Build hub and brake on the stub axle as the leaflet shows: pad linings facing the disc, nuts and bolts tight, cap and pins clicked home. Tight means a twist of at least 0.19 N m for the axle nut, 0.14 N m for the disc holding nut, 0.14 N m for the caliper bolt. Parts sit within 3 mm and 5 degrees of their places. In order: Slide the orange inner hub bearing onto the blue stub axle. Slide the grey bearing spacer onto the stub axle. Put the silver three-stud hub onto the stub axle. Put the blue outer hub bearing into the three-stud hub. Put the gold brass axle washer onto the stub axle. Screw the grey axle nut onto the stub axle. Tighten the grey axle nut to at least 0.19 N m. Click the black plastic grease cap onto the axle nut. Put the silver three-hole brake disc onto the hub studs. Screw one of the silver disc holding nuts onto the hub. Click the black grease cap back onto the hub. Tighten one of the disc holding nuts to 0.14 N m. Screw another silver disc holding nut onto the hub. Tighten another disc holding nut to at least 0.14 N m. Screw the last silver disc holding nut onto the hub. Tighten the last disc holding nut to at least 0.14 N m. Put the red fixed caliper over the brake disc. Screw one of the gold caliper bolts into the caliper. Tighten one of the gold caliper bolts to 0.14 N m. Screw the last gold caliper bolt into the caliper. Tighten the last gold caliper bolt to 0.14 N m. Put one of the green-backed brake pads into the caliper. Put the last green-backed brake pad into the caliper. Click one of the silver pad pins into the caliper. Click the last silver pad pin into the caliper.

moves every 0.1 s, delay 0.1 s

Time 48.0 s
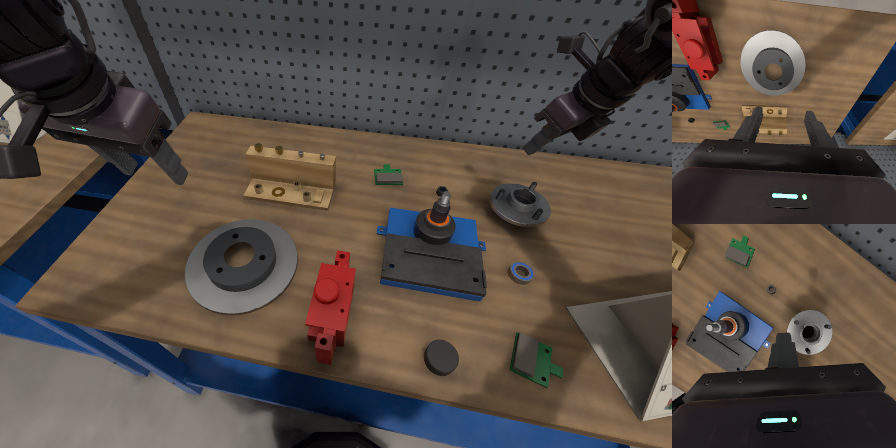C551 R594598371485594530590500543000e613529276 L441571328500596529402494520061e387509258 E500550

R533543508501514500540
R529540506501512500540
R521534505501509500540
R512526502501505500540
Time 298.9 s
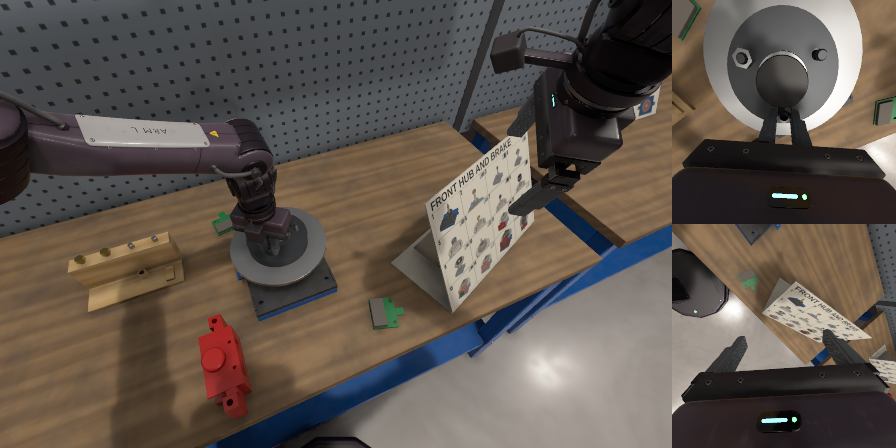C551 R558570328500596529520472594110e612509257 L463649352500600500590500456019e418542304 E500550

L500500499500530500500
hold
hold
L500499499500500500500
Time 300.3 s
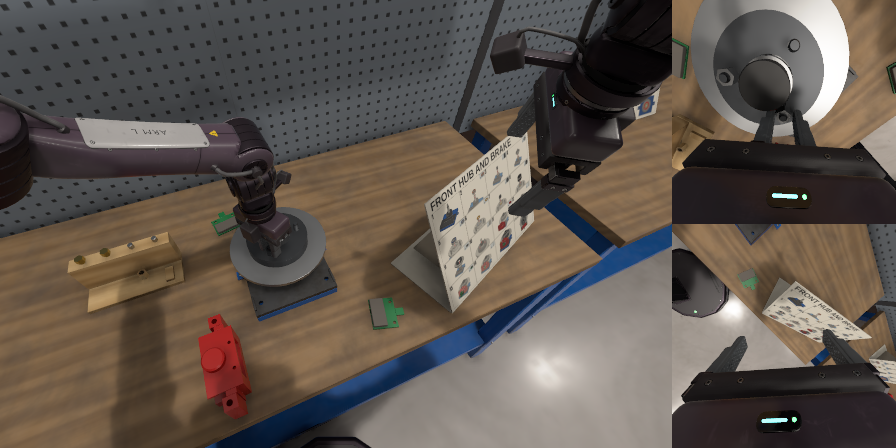C551 R558570328500596529520472594110e612509257 L463649352500600500591500459026e417545304 E500550

L499499498500455500500
L499499499500455500500
L500499499500458500500
L500500498500474500500
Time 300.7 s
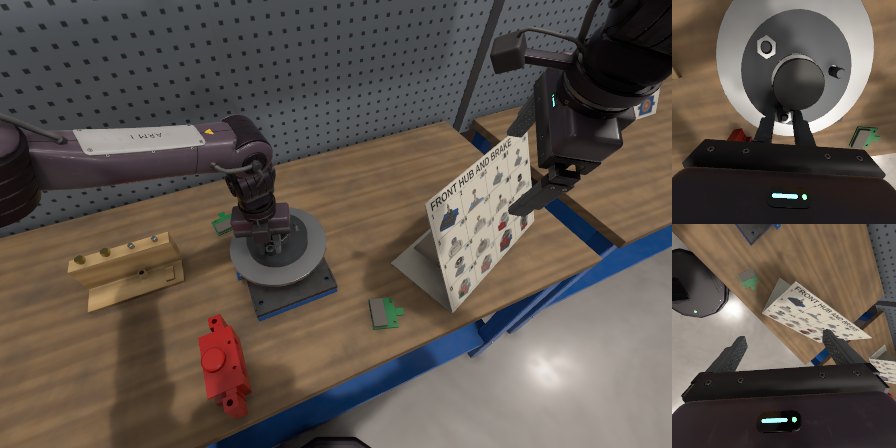C551 R558570328500596529520472594110e612509257 L463649352500600500597500525026e415550304 E500550

L499500499500491500500
hold
hold
hold
L499498499500500500475
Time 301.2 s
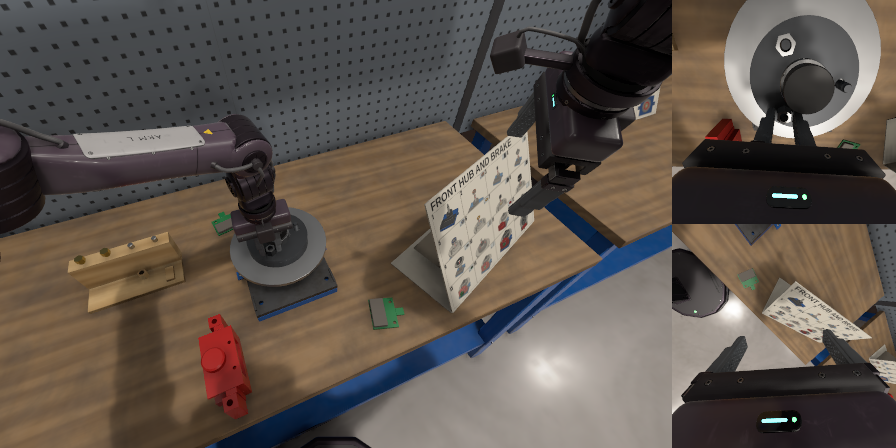C551 R558570328500596529520472594110e612509257 L463650352500600500595500533026e414550304 E500550

hold
hold
hold
hold
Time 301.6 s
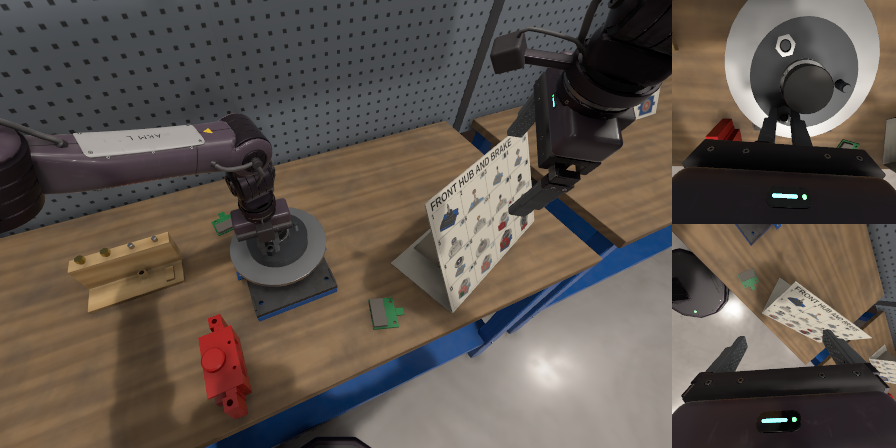C551 R558570328500596529520472594110e612509257 L463649352500600500594500533019e414550304 E500550

hold
L499500498500503500500
L499500498500520500500
L499500498500537500500e506490502
L499500498500544500500
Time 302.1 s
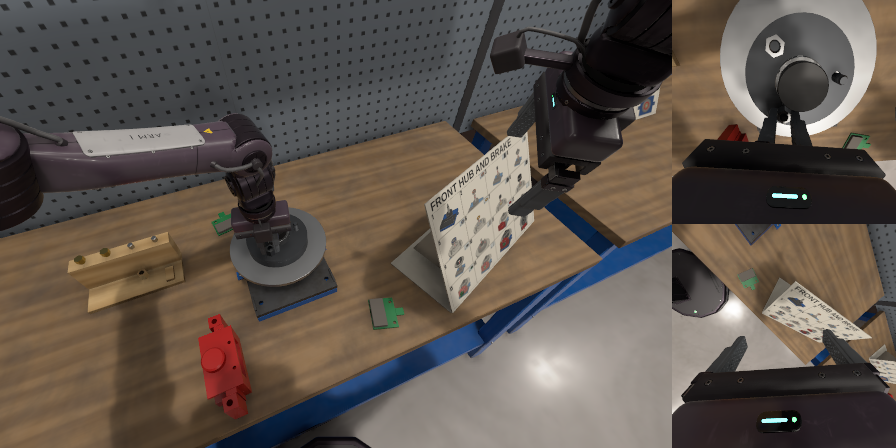C551 R558570328500596529520472594110e612509257 L463649352500600500600500504019e415548304 E500550

L499500498500545500500
L499500499501546500500
L499500499501543500500
L499500499500526500500
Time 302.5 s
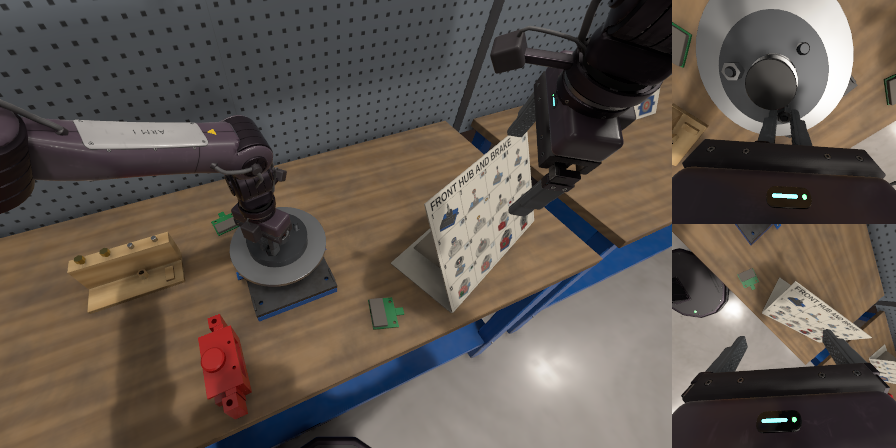C551 R558570328500596529520472594110e612509257 L463649352500600500580500440019e417543304 E500550

hold
L499500499500501500500
hold
L499500498500500500510
L499500498500500500507
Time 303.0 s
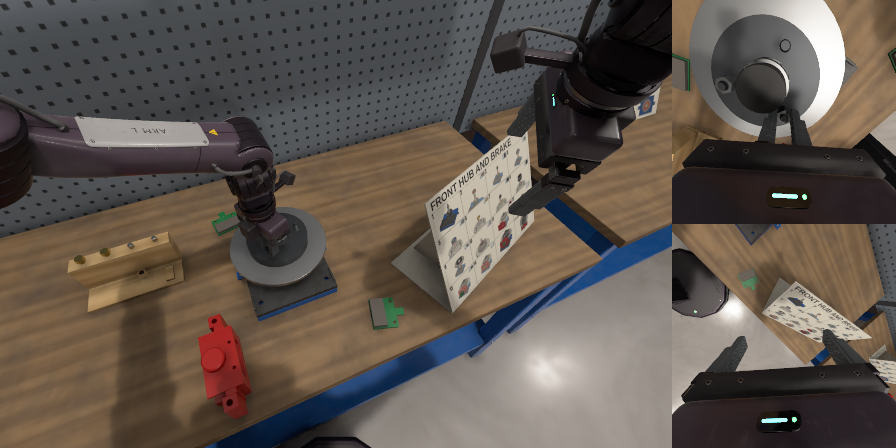C551 R558570328500596529520472594110e612509257 L463649352500600500575500434019e417543304 E500550

hold
hold
L500499499500497500500
L500499499500480500500
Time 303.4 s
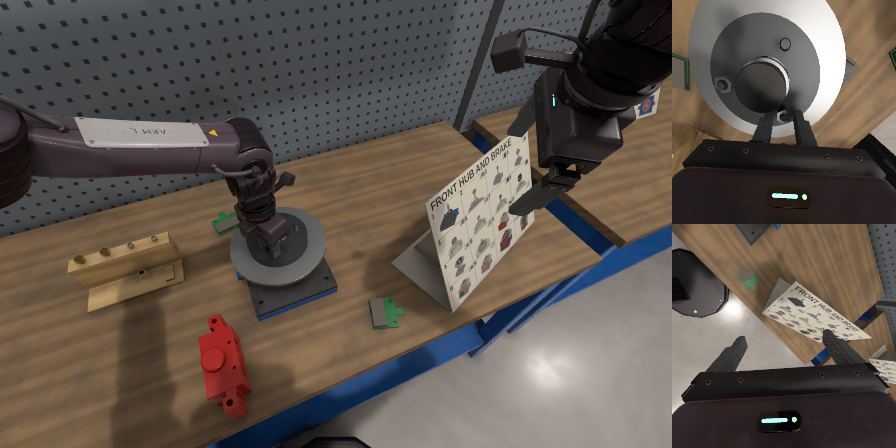C551 R558570328500596529520472594110e612509257 L463649352500600500576500436026e418543304 E500550

L500499500500463500500e500507501
L499499499500456500500
L499499499500455500500
L499499499500455500500
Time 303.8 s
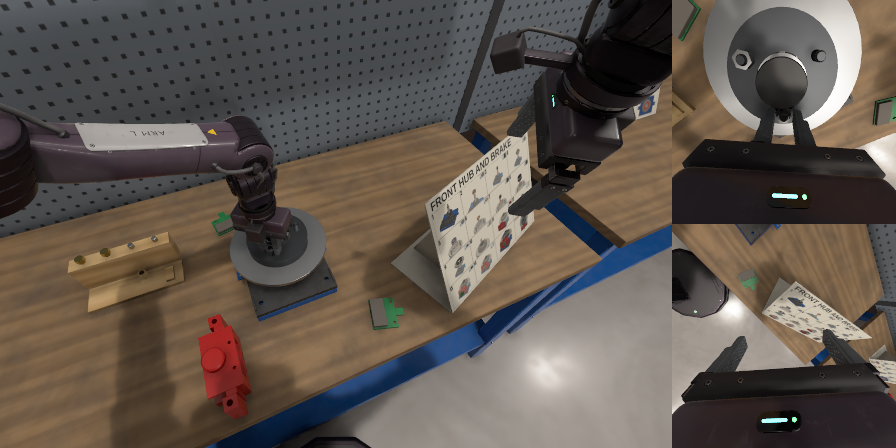C551 R558570328500596529520472594110e612509257 L463649352500600500600500492026e416547304 E500550

L499499499500458500500
L499500498500473500500
hold
L500499498
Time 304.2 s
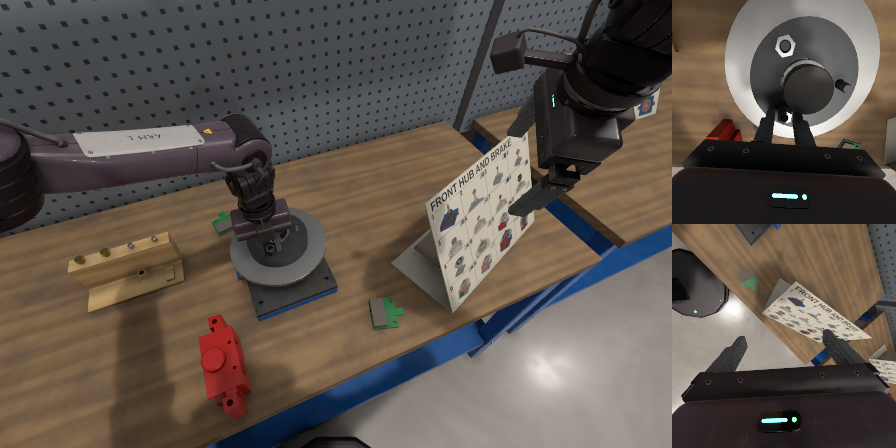C551 R558570328500596529520472594110e612509257 L463649352500600500594500533026e414550304 E500550

hold
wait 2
L499500499
L499500500500500500475
hold
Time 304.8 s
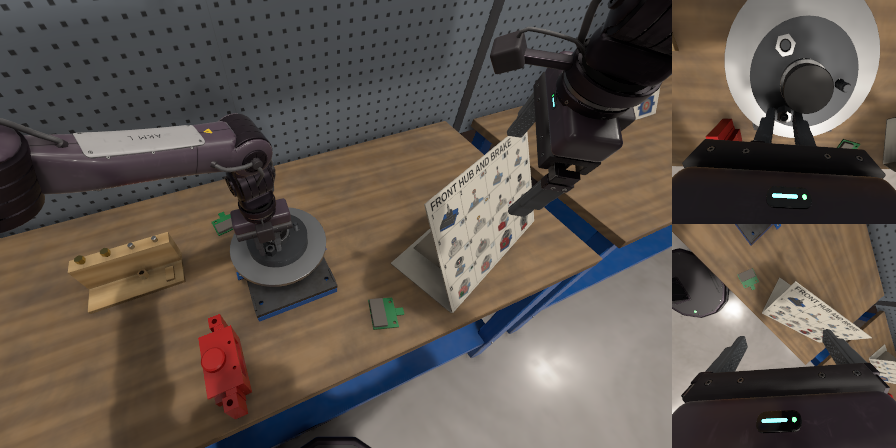C551 R558570328500596529520472594110e612509257 L463649352500600500595500532026e415550304 E500550

hold
hold
hold
hold
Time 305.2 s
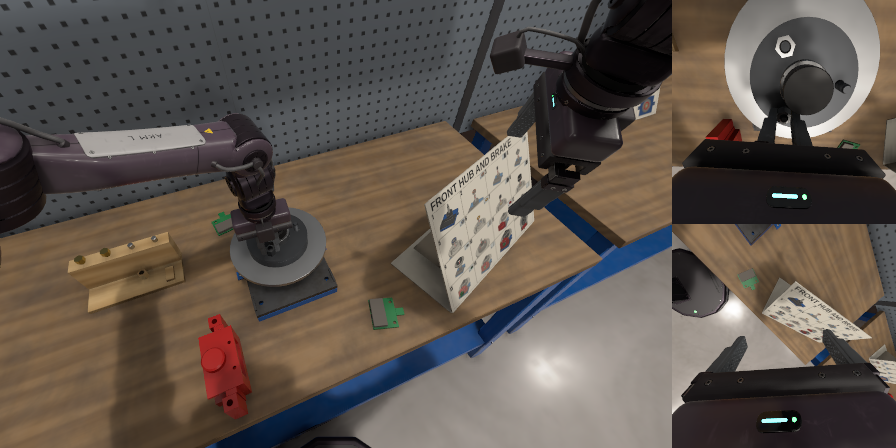C551 R558570328500596529520472594110e612509257 L463649352500600500595500532019e415550304 E500550

L499500498500503500500
L499500498501519500500
L499500498501537500500
L499500498500545500500e507487502
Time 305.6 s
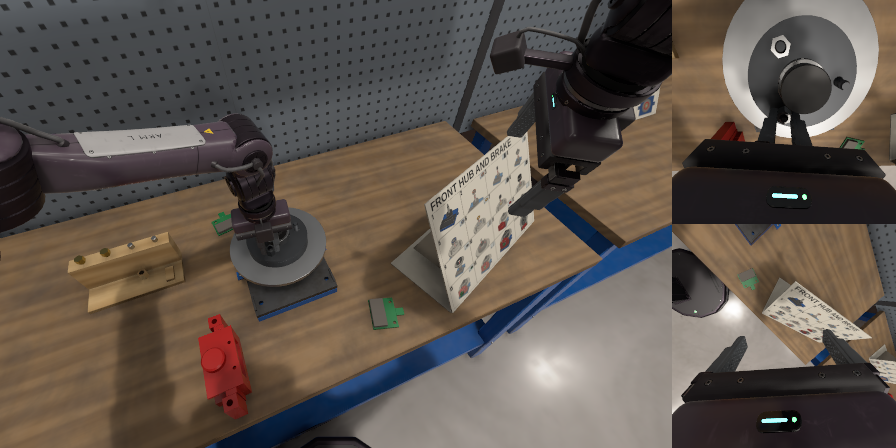C551 R558570328500596529520472594110e612509257 L463649352500600500599500513019e415549304 E500550

L499500498500546500500
L499500498500545500500
L498500498500542500500
L498500499500526500500
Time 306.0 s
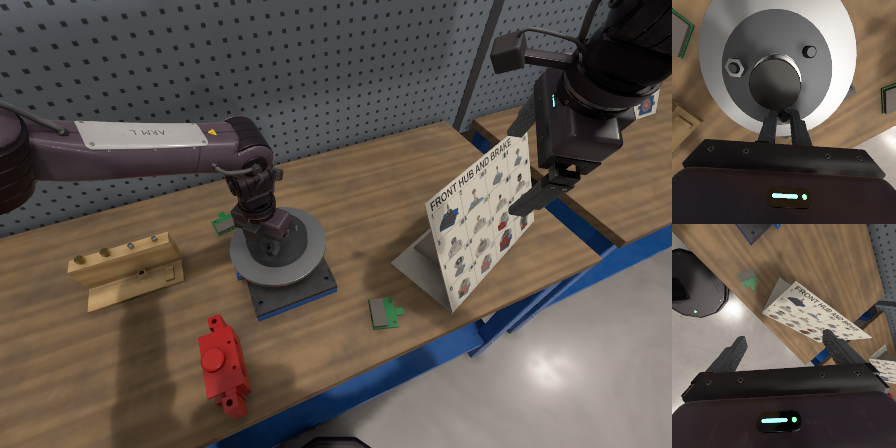C551 R558570328500596529520472594110e612509257 L463649352500600500585500447019e417543304 E500550

L498500499500509500500
hold
hold
L498500499500499500510
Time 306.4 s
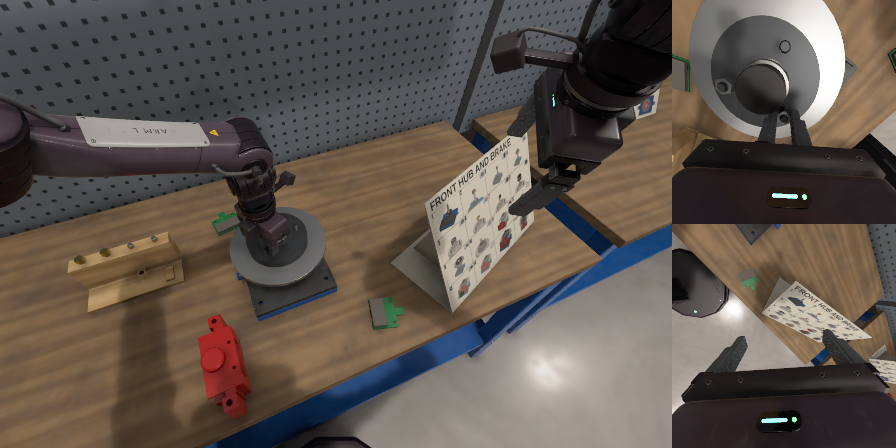C551 R558570328500596529520472594110e612509257 L463649352500600500575500434019e418543304 E500550

L498500499500499500507
hold
hold
L499499499500497500500
L500498499500481500500
